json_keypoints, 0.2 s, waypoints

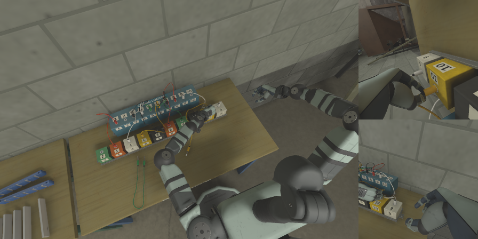R 504 -305 1069, 7 57 -82, 99 -13 0, 16, tips 12 19 104, 13 59 105, 5 36 62, -8 34 56. L 630 -101 907, 78 -15 -61, 17 99 -3, 0, tips 8 -32 103, 15 -45 104, 5 -38 53, -8 -36 47. Base. Camera 119 223 1915, 45 -12 -89, -37 -93 -6
{"right": {"points": [495.1, -372.9, 1167.6, 486.2, -302.2, 1069.4, 521.4, -307.0, 1069.3], "thumb": [12.4, 19.4, 104.0], "index": [12.6, 59.1, 105.0], "middle": [5.2, 36.1, 62.2], "ring": [-8.2, 34.1, 55.6]}, "left": {"points": [537.3, -83.0, 980.4, 632.2, -91.4, 906.8, 628.8, -111.1, 907.4], "thumb": [7.5, -31.8, 103.3], "index": [14.6, -45.4, 103.5], "middle": [5.3, -37.8, 52.7], "ring": [-8.3, -35.8, 47.1]}, "base": [0.0, 0.0, 0.000]}

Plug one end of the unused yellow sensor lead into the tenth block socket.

{"right": {"points": [497.8, -373.2, 1166.6, 488.7, -302.5, 1068.5, 523.9, -307.2, 1068.2], "thumb": [12.2, 19.4, 104.1], "index": [13.0, 58.9, 105.1], "middle": [5.1, 36.0, 61.6], "ring": [-8.2, 34.1, 55.7]}, "left": {"points": [539.5, -83.3, 973.4, 632.1, -89.8, 896.7, 628.6, -109.5, 896.8], "thumb": [14.2, -50.6, 96.0], "index": [16.7, -30.2, 96.2], "ring": [-8.3, -35.1, 47.7]}, "base": [-0.1, 0.2, 0.000]}
